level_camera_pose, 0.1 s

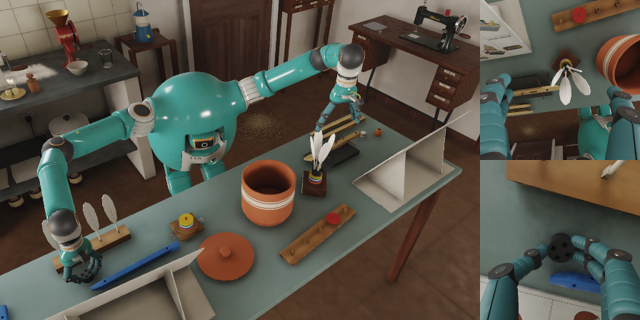R -462 982 635, -1 100 0, 60 1 80, 28, tips 0 -23 145, 12 23 147, -12 22 147. L 327 689 1019, 0 100 1, -92 0 -40, 126, tips 0 75 145, 12 -74 147, -12 -74 147. Base. Camera 1007, 0 64 77, 100 0 0
R385746409499600500560501580028t500500500i500500500m500500500 L582672505500600501408500460126t500500500i500500500m500500500 B500500500

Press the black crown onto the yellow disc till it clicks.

R385746409499600500560501580012t500521491i500484494m500484494
